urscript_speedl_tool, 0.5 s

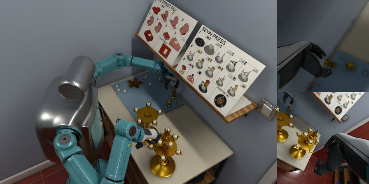R 39 929 583, 0 100 0, 92 0 39, 31, tips 16 15 107, 16 78 107, 6 43 74. L 236 1202 1247, -1 100 0, -98 -1 -19, 50, tips 15 -14 124, 24 -79 125, 6 -79 125. Base. Camera 1347, 0 71 71, 100 1 0

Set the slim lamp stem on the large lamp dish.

speedl(in_tool([0.000, 0.000, 0.000, 0.00, 0.00, 0.00]), a=5) # right
rq_move(175) # right
set_thumb([0.000, 0.000, 0.000]) # right
set_index([0.000, 0.000, 0.000]) # right
set_middle([0.000, 0.000, 0.000]) # right
speedl(in_tool([-0.040, -0.066, 0.033, 0.00, 0.00, -0.07]), a=5) # left
rq_move(123) # left
set_thumb([0.000, 0.000, 0.000]) # left
set_index([0.000, 0.000, 0.000]) # left
set_middle([0.000, 0.000, 0.000]) # left
set_base([0.000, 0.000, 0.000])
